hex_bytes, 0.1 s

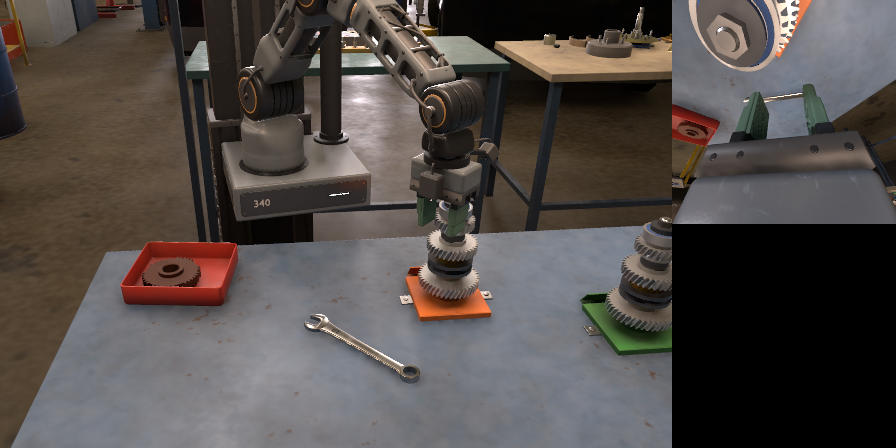R 169 437 834, 1 100 0, 74 0 -67, 44. Base. Camera 636, 0 47 88, 100 0 0

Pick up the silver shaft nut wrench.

7478328A181180E9D886F800800800
